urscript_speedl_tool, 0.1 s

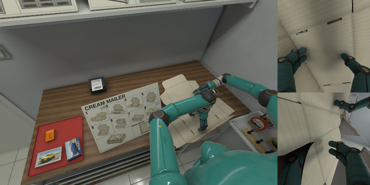R 433 716 609, -86 45 -24, -32 -84 -43, 28, tips 0 -25 145, 12 21 146, -12 21 146. L 391 744 394, 11 99 -3, -15 5 99, 93, tips 0 56 145, 12 -54 147, -12 -54 147. Base. Camera 1605, 1 76 65, 100 -1 0

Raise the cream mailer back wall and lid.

speedl(in_tool([0.011, 0.021, -0.027, -0.11, 0.06, -0.47]), a=5) # right
rq_move(207) # right
set_thumb([0.000, 0.059, -0.018]) # right
set_index([0.000, -0.029, -0.007]) # right
set_middle([0.000, -0.028, -0.005]) # right
speedl(in_tool([0.006, -0.006, -0.001, 0.04, -0.06, 0.02]), a=5) # left
rq_move(69) # left
set_thumb([0.000, 0.000, 0.000]) # left
set_index([0.000, 0.000, 0.000]) # left
set_middle([0.000, 0.000, 0.000]) # left
set_base([0.000, 0.000, 0.00])
